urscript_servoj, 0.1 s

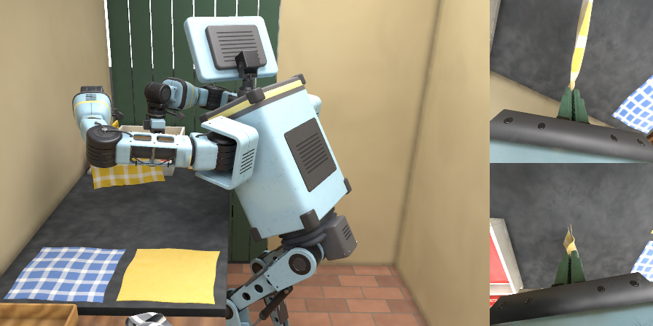R joints 126 -10 -76 81 91 -98 43, 418 155 997, 3 10 -99, -75 66 4, 2. L joints 128 51 -82 93 -84 103 -89, 541 309 997, 0 0 -100, -75 66 0, 2. Torso joints 363. Base. Camera -661 1346 1569, 47 -80 -36, -86 -52 3
servoj([2.1940, -0.1781, -1.3314, 1.4102, 1.5964, -1.7084, 0.7563]) # right
rq_move(249) # right
servoj([2.2394, 0.8886, -1.4381, 1.6215, -1.4662, 1.8028, -1.5465]) # left
rq_move(250) # left
set_torso([0.363])
set_base([0.000, 0.000, 0.0000])

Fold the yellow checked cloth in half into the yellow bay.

servoj([2.1942, -0.1777, -1.3312, 1.4122, 1.5966, -1.7087, 0.7585]) # right
rq_move(250) # right
servoj([2.2399, 0.8895, -1.4379, 1.6238, -1.4661, 1.8028, -1.5454]) # left
rq_move(249) # left
set_base([0.017, -0.032, -0.0517])
